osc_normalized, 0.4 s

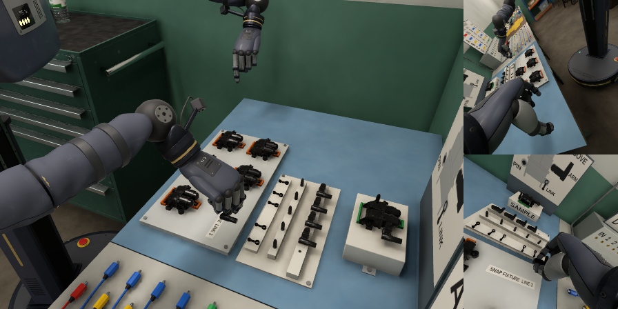R 525 -251 72, 12 6 -99, 87 -49 8, 1, tips 15 36 124, 16 59 125, 7 45 63, -10 43 56, -22 42 51. L 570 296 121, 0 0 -100, 35 94 0, 45, tips 15 -6 124, 15 -88 126, 6 -44 74, -10 -40 66, -22 -39 60. Base. Camera 533 -740 552, 0 81 -59, 100 -1 -2

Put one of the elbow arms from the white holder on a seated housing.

[-0.482, 0.234, -0.023, 0.025, 0.005, -0.002, 1.00, 0.000, 0.000, 0.000, 0.000, 0.000, 0.000, 0.000, 0.000, 0.000, 0.000, 0.000, 0.000, 0.000, 0.000, 0.000, 0.000, 0.000, 0.000, 0.000, 0.000, 0.000, 0.06, 0.000, 0.000, 0.000, 0.000, 0.000, 0.000, 0.000, 0.000, 0.000, 0.000, 0.000, 0.000, 0.000, 0.000, 0.000, 0.000, 0.000, 0.000]
